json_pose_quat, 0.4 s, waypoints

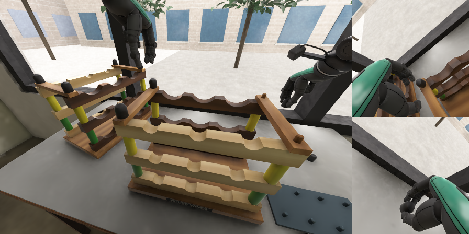R 606 -418 995, 1 -1 -100, 95 -31 1, 17, tips 15 31 124, 23 63 126, 6 63 125, -10 43 56, -22 42 51. L 574 78 1141, 0 0 -100, -95 32 0, 40, tips 15 -19 124, 23 -74 125, 6 -74 125, -10 -40 66, -22 -39 59. Base. Head -1 20. Camera 208 -2 1203, 83 -2 -56, -2 -100 0
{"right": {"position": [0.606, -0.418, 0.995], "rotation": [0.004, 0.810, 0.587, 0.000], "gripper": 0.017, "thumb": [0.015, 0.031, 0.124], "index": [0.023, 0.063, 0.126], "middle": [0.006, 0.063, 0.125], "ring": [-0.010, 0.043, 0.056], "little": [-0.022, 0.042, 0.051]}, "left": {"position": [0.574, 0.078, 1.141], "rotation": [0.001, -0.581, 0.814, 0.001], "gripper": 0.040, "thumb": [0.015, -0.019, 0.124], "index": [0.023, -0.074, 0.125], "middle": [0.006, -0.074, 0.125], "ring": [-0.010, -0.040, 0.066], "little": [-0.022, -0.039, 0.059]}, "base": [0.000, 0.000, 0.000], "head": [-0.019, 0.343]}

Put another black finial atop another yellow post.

{"right": {"position": [0.554, -0.305, 1.102], "rotation": [0.001, 0.809, 0.588, -0.002], "gripper": 0.003, "thumb": [0.017, 0.046, 0.119], "index": [0.022, 0.055, 0.123], "middle": [0.006, 0.055, 0.122], "ring": [-0.011, 0.044, 0.055], "little": [-0.022, 0.041, 0.051]}, "left": {"position": [0.574, 0.078, 1.140], "thumb": [0.015, -0.020, 0.124], "index": [0.024, -0.074, 0.125], "ring": [-0.010, -0.041, 0.065], "little": [-0.021, -0.039, 0.059]}}
